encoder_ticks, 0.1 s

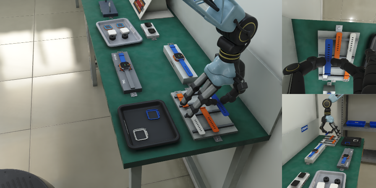R joints 43 67 31 71 -38 51 -166, 804 -368 68, 1 -1 -100, -95 32 -1, 11, tips 0 -20 158, 30 111 168, 0 15 160, -30 107 170. Torso joints 608. Camera 183 -830 712, 43 63 -64, 84 -55 2
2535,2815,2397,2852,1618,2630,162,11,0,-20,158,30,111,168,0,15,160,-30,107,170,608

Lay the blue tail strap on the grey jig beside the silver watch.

2526,2763,2393,2953,1617,2590,216,0,0,-18,157,30,107,171,0,11,159,-30,106,171,608
